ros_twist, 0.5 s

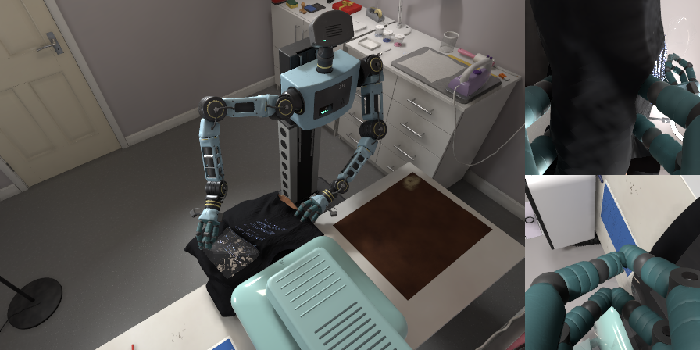R 299 -737 909, 67 -64 -37, -15 38 -91, 0, tips 16 3 128, 19 12 134, -19 4 132, -19 -6 132. L 354 -337 808, 8 -98 -19, 1 -19 98, 38, tips 18 20 131, 19 -35 131, -19 -35 131, -19 20 131. Camera 995 -825 1991, -59 31 -74, 53 85 -7

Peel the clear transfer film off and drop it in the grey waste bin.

right_twist: {linear: {x: -0.007, y: -0.097, z: -0.005}, angular: {x: -0.04, y: -0.03, z: -0.21}}
right_gripper: {position: 0.000}
right_thumb: {thumb_x: 0.000, thumb_y: 0.000, thumb_z: 0.000}
right_index: {index_x: 0.000, index_y: 0.000, index_z: 0.000}
right_middle: {middle_x: 0.000, middle_y: 0.000, middle_z: 0.000}
right_ring: {ring_x: 0.000, ring_y: 0.000, ring_z: 0.000}
left_twist: {linear: {x: 0.000, y: 0.000, z: 0.000}, angular: {x: 0.00, y: 0.00, z: 0.00}}
left_gripper: {position: 0.024}
left_thumb: {thumb_x: 0.000, thumb_y: 0.000, thumb_z: 0.000}
left_index: {index_x: 0.000, index_y: 0.000, index_z: 0.000}
left_middle: {middle_x: 0.000, middle_y: 0.000, middle_z: 0.000}
left_ring: {ring_x: 0.000, ring_y: 0.000, ring_z: 0.000}
